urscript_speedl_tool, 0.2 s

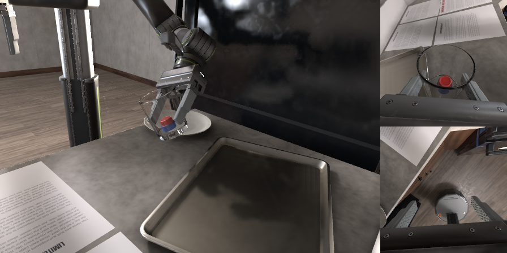R -425 90 571, 0 100 0, -100 0 -4, 110. L -41 208 521, -31 65 -69, -71 32 62, 75. Camera 319, 2 40 92, 100 -6 0

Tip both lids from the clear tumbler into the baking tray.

speedl(in_tool([0.000, 0.000, 0.000, 0.00, 0.00, 0.00]), a=5) # right
rq_move(0) # right
speedl(in_tool([-0.128, -0.179, -0.056, 0.00, -0.53, 0.95]), a=5) # left
rq_move(104) # left
